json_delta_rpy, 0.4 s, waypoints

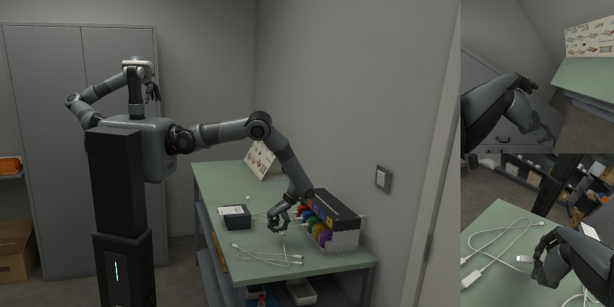R 151 -585 922, -14 -14 -98, -31 95 -9, 0, tips 16 36 108, 24 50 110, 6 44 69, -13 41 62. L 521 207 1385, 0 0 -100, -100 0 0, 96, tips 17 13 122, 29 -106 123, 6 -107 125, -18 -107 121. Base. Camera -1116 -776 1668, 91 29 -30, 31 -95 1

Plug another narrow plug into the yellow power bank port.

{"right": {"position": {"x": 7.0, "y": -21.8, "z": 3.2}, "rotation": {"roll": 1.2, "pitch": -0.8, "yaw": 25.0}, "thumb": {"thumb_x": 2.0, "thumb_y": 8.0, "thumb_z": -3.0}, "index": {"index_x": 0.0, "index_y": -7.0, "index_z": -5.0}, "middle": {"middle_x": 0.0, "middle_y": 0.0, "middle_z": -0.8}, "ring": {"ring_x": 0.0, "ring_y": 0.0, "ring_z": 0.2}}, "left": {"position": {"x": 0.1, "y": 0.1, "z": 0.0}}}
